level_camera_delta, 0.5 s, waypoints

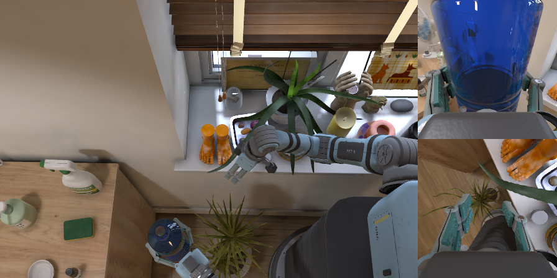R 29 1275 395, -33 94 -8, 49 24 84, 54. L -184 1205 183, -70 0 72, 72 0 70, 89. Camera 2316, -4 93 37, 100 5 0

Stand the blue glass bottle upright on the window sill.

R412400405503445537504 L501497500500500500490
